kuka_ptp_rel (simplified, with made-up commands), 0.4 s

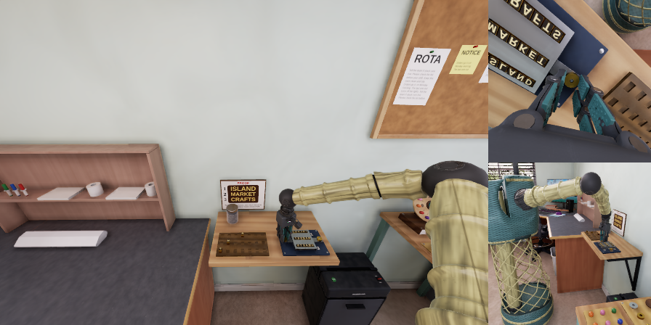R joints 117 58 40 110 -84 -61 39, 673 -382 41, -1 0 -100, -8 100 0, 24. Torso joints 715. Base. Camera 139 -25 728, 88 -24 -41, -26 -96 0

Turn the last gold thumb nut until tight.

PTP_REL {A1 0.24, A2 0.16, A3 -0.32, A4 -0.14, A5 0.28, A6 -0.03, A7 14.76}
GRIP(0.0)
